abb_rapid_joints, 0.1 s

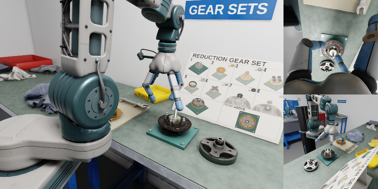R joints 83 -53 0 115 -1 65 33, 351 -316 141, 0 1 -100, 48 -88 0, 52, tips 0 -35 158, 124 0 138, 0 36 158, -124 0 138. Torso joints 578. Base. Camera -241 -349 371, 92 17 -36, 20 -98 4
MoveAbsJ [82.5,-52.7,-0.2,115.5,-0.9,64.7,32.5], vmax, fine, tool0;
g_MoveTo 51.8;
Set_thumb [0.0,-35.3,157.8];
Set_index [123.9,0.0,137.7];
Set_middle [0.0,35.6,157.9];
Set_ring [-124.1,0.0,138.0];
Set_torso [577.8];
Set_base [0.0,0.0,0.0];

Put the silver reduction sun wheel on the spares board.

MoveAbsJ [83.3,-48.0,4.8,112.2,0.4,63.1,32.2], vmax, fine, tool0;
g_MoveTo 51.9;
Set_thumb [0.0,-35.3,157.7];
Set_index [123.5,0.0,138.0];
Set_middle [0.0,35.6,157.8];
Set_ring [-124.2,0.0,137.9];
Set_base [-0.1,0.0,0.0];
